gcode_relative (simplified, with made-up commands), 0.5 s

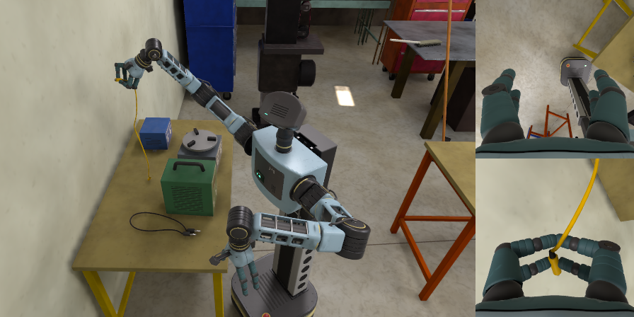R 500 -580 635, 64 -40 -66, -9 81 -58, 0, tips 19 -3 109, 19 7 110, -19 11 107, -19 -12 108. L 436 311 383, 0 0 -100, 0 -100 0, 112, tips 19 66 131, 19 -66 131, -19 -66 131, -19 66 131. Base. Camera 727 787 1268, -40 -67 -63, -86 51 1

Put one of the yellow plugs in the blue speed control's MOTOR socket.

T1 G91 G1 X-15.7 Y3.7 Z-55.6 A6.1 B1.6 C-4.4 S0.0
T2 G91 G1 X0.4 Y-0.4 Z-0.1
